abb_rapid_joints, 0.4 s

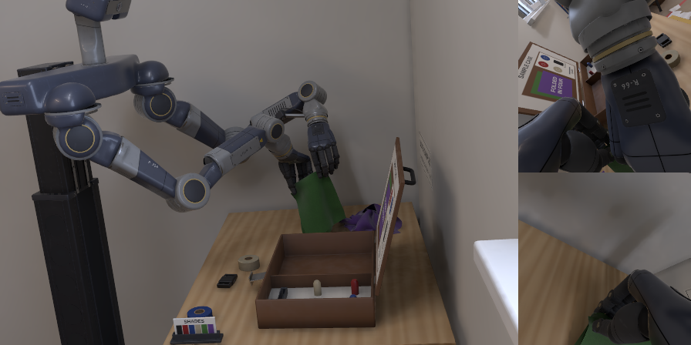R joints -37 55 -22 55 29 -70 -25, 457 279 139, 11 0 -99, 19 98 2, 0, tips 15 37 126, 21 52 126, 4 50 127, -13 47 122, -28 49 109. L joints 44 57 -42 74 74 -99 -67, 542 262 189, 10 2 -99, -22 97 -1, 1, tips 15 -36 125, 19 -52 126, 3 -51 126, -13 -47 122, -28 -49 109. Torso joints 604. Base. Camera 956 -1559 696, -30 92 -25, 95 28 -10
T_ROB_R: MoveAbsJ [-37.2,55.4,-22.0,54.8,28.9,-69.8,-25.4], vmax, fine, tool0;
T_ROB_R: g_MoveTo 0.0;
T_ROB_R: Set_thumb [15.0,36.6,126.0];
T_ROB_R: Set_index [21.5,52.3,126.2];
T_ROB_R: Set_middle [3.6,49.9,126.9];
T_ROB_R: Set_ring [-12.5,47.3,121.9];
T_ROB_R: Set_little [-27.8,49.1,109.4];
T_ROB_L: MoveAbsJ [44.0,57.2,-41.6,73.7,73.6,-98.6,-66.6], vmax, fine, tool0;
T_ROB_L: g_MoveTo 0.5;
T_ROB_L: Set_thumb [15.2,-36.3,124.8];
T_ROB_L: Set_index [19.4,-52.4,126.2];
T_ROB_L: Set_middle [3.0,-51.1,125.8];
T_ROB_L: Set_ring [-12.8,-47.3,121.8];
T_ROB_L: Set_little [-27.8,-49.3,108.8];
Set_torso [603.6];
Set_base [0.0,0.0,0.0];

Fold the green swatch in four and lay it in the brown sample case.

T_ROB_R: MoveAbsJ [-36.9,55.4,-21.9,55.2,29.5,-70.5,-26.2], vmax, fine, tool0;
T_ROB_R: Set_thumb [17.8,64.3,115.1];
T_ROB_R: Set_index [20.3,39.8,120.8];
T_ROB_R: Set_middle [4.5,40.8,122.0];
T_ROB_R: Set_ring [-12.5,47.2,121.9];
T_ROB_R: Set_little [-27.7,49.6,109.3];
T_ROB_L: g_MoveTo 0.0;
T_ROB_L: Set_thumb [16.9,-58.6,115.9];
T_ROB_L: Set_index [19.2,-37.7,120.0];
T_ROB_L: Set_middle [4.7,-45.2,122.7];
T_ROB_L: Set_ring [-12.8,-47.7,121.8];
T_ROB_L: Set_little [-27.8,-50.1,108.7];
